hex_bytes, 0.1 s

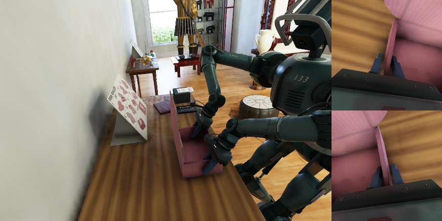R 89 562 789, -57 82 -5, -9 0 100, 26. L 106 561 550, -56 83 -6, -10 1 99, 26. Base. Camera 1379, -4 47 88, 100 8 0

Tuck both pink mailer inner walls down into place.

84C7FE74180872D7FEC2D84C7FB747801725802C29800800800
